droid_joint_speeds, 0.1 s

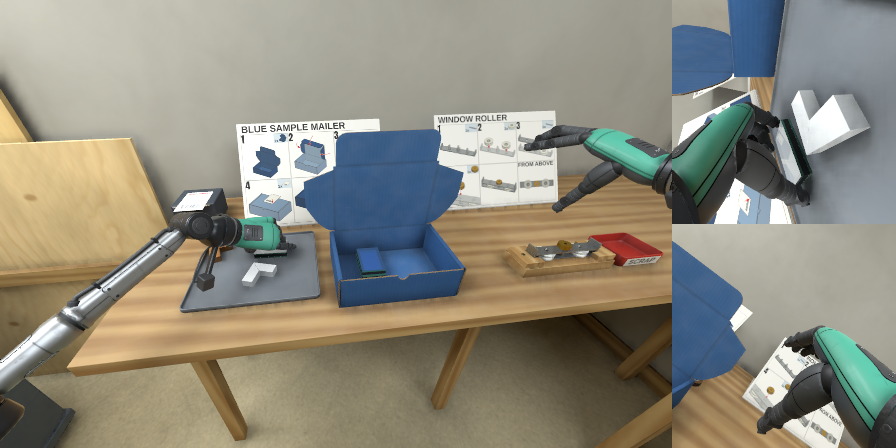R joints 37 58 -3 101 85 -41 -18, 623 -323 242, 64 31 -70, 63 31 71, 96, tips 15 -12 123, 21 106 124, 4 106 125, -13 107 122, -28 104 102. L joints 51 44 -37 86 74 -49 -78, 667 222 17, 67 10 -73, -16 99 -1, 66, tips 15 9 124, 15 -101 125, 6 -43 74, -10 -40 66, -21 -39 59. Torso joints 222. Base. Head 5 24. Camera 160 8 423, 84 8 -54, 9 -100 -1

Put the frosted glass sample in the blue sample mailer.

[0.00, 0.00, 0.00, 0.00, 0.00, 0.00, 0.00, 0.00, 0.000, 0.000, 0.000, 0.000, 0.000, 0.000, 0.000, 0.000, 0.000, 0.000, 0.000, 0.000, 0.000, 0.000, 0.000, 0.00, 0.00, 0.00, 0.00, 0.00, 0.00, 0.00, 0.43, 0.000, 0.000, 0.000, 0.000, 0.000, 0.000, 0.000, 0.000, 0.000, 0.000, 0.000, 0.000, 0.000, 0.000, 0.000, 0.000, 0.000, 0.000, 0.00, 0.00, 0.00]
